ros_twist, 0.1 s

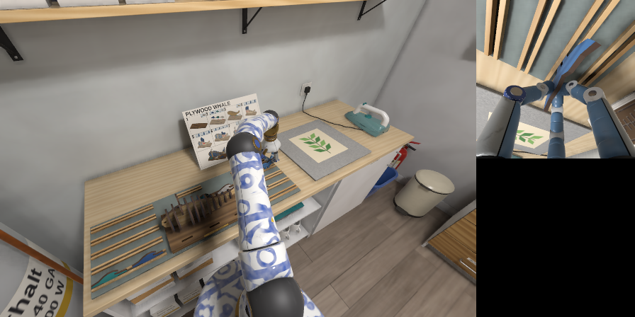R 555 -391 60, 0 -17 -99, 100 0 0, 1, tips 0 -10 145, 6 5 143, -4 6 143. Base. Camera 12 110 730, 64 -36 -68, -50 -87 0

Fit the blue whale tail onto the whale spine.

twist: {linear: {x: 0.000, y: 0.000, z: 0.000}, angular: {x: 0.00, y: 0.00, z: 0.00}}
gripper: {position: 0.035}
thumb: {thumb_x: 0.000, thumb_y: 0.000, thumb_z: 0.000}
index: {index_x: 0.000, index_y: 0.000, index_z: 0.000}
middle: {middle_x: 0.000, middle_y: 0.000, middle_z: 0.000}
cmd_vel: {linear: {x: 0.000, y: 0.000}, angular: {z: 0.00}}
